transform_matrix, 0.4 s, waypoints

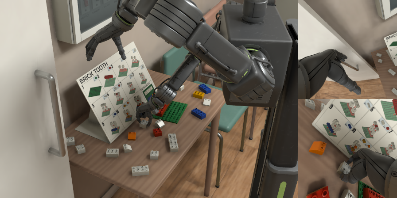R 398 -288 19, 0 0 -100, 91 -41 0, 17, tips 13 18 104, 12 59 105, 6 37 56, -8 34 51, -18 33 46. L 471 53 517, 0 0 -100, -100 0 0, 81, tips 13 10 103, 18 -89 104, 3 -90 105, -11 -90 102, -24 -88 86. Base. Camera 248 1093 1058, 8 -83 -55, -100 -10 0
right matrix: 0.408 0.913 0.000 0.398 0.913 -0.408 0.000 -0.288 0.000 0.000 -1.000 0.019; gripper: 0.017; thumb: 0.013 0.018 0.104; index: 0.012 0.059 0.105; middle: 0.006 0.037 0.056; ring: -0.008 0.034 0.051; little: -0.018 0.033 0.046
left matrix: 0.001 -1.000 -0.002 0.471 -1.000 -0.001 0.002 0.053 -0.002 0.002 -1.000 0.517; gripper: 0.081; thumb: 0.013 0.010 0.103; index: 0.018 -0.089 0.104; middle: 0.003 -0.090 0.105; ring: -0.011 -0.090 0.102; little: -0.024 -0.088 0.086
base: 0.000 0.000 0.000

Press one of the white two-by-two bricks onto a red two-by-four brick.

right matrix: 0.354 0.935 -0.001 0.369 0.935 -0.354 0.000 -0.335 0.000 -0.001 -1.000 0.065; gripper: 0.002; thumb: 0.013 0.024 0.103; index: 0.013 0.054 0.104; middle: 0.005 0.037 0.057; little: -0.018 0.034 0.046
